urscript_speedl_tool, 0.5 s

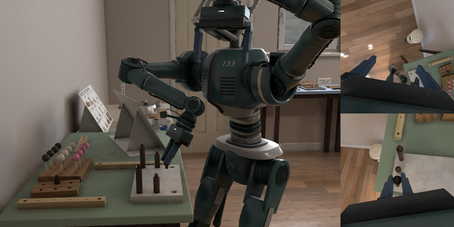R -21 424 1238, -49 85 -20, -37 1 93, 20. L 121 59 918, -11 98 -18, -88 -1 47, 110. Base. Camera 567, 0 21 98, 100 2 0

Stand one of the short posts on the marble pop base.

speedl(in_tool([-0.108, -0.036, 0.083, 0.00, 0.00, 0.00]), a=5) # right
rq_move(224) # right
speedl(in_tool([0.000, 0.000, 0.000, 0.00, 0.00, 0.00]), a=5) # left
rq_move(0) # left
set_base([0.000, 0.000, 0.000])
